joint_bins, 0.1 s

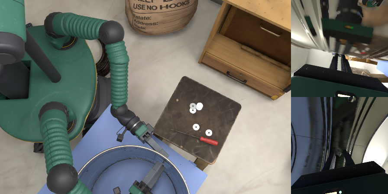R joints 74 51 19 94 64 92 -74, 465 -412 802, 65 76 0, -29 25 92, 32. L joints -23 58 45 100 3 -60 -130, 486 -371 802, 66 -75 -1, 2 3 -100, 13. Torso joints 356. Base. Camera 403 -496 2012, 2 29 -96, 100 -5 0

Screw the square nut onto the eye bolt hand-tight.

131 128 132 128 125 125 93 0 128 128 128 128 128 128 128 1 128 128 128 128
